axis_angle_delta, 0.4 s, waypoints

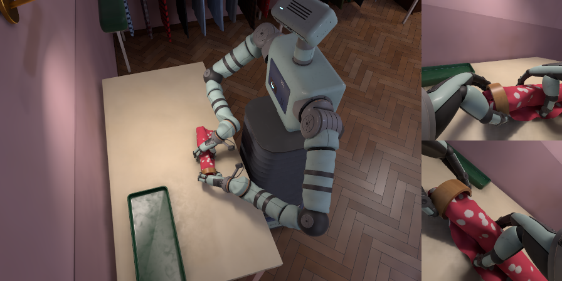R 387 33 17, 9 13 -99, 99 -10 7, 65, tips 13 0 105, 18 78 106, 3 78 105. L 393 132 44, 4 -75 -66, -99 5 -12, 57, tips 12 -5 105, 18 -75 106, 4 -74 104. Base. Camera 528 728 1133, -14 -57 -81, -97 23 0

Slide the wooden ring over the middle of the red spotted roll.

right position: 0.0 0.0 0.0; gripper: 4.0; thumb: 0.0 1.4 0.0; index: 0.0 -1.2 0.0; middle: 0.0 -1.5 0.0
left position: 0.0 0.0 0.0; gripper: 4.2; thumb: 0.2 -2.8 -0.4; index: -0.1 1.9 -0.2; middle: 0.0 1.0 -0.2
base: 0.0 0.0 0.0
